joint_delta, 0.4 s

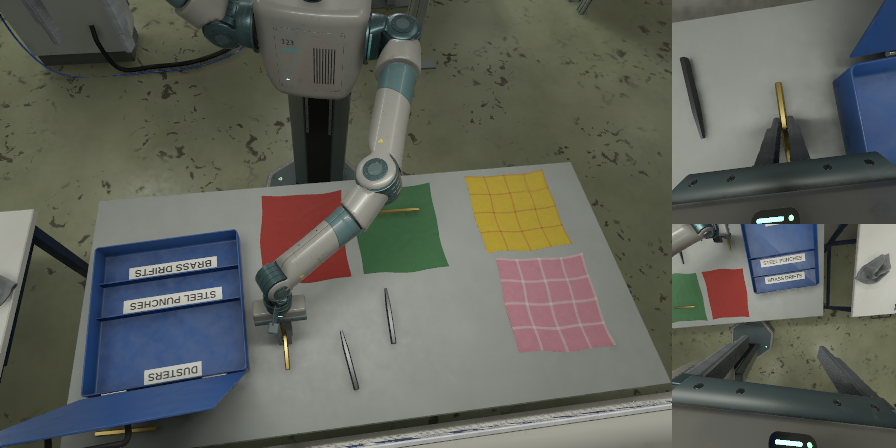R joints -10 139 42 86 -39 111 -150, 432 -369 1490, 0 0 -100, 0 -100 0, 128. L joints 85 1 -107 48 81 -66 66, 828 22 898, 30 7 -95, 25 -97 0, 13. Torso joints 761. Base. Camera 1045 144 2045, -45 -2 -89, -11 99 4

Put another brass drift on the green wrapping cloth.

R501500500501500500500500 L519508508520504482504495
